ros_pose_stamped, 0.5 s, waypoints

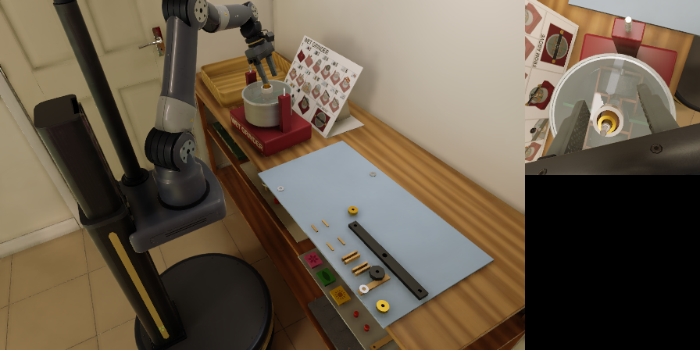R 506 245 265, 19 -30 -93, -85 -53 0, 55. Base. Camera -44 -858 841, 31 70 -65, 89 -46 -7
pose: {position: {x: 0.5056, y: 0.2447, z: 0.2652}, orientation: {x: 0.859, y: -0.479, z: 0.158, w: 0.088}}
gripper: {position: 0.0555}
base: {forward: 0.0000, left: 0.0000, turn_left: 0.000}

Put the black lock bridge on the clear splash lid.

pose: {position: {x: 0.4973, y: 0.0723, z: 0.2798}, orientation: {x: 0.830, y: -0.541, z: 0.115, w: 0.077}}
gripper: {position: 0.0525}
